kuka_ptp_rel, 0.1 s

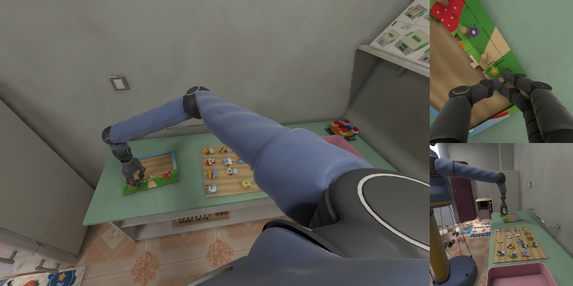R joints 79 8 -109 70 -67 -4 25, 819 67 39, 0 0 -100, -61 79 0, 0, tips 0 -13 176, 15 12 178, -15 4 175. Torso joints 823. Base. Head -31 45. Camera 129 -45 901, 60 -36 -71, -51 -86 0

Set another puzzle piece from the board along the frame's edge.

PTP_REL {A1 -0.10, A2 -0.05, A3 -0.03, A4 -0.18, A5 0.08, A6 -0.01, A7 -0.11}
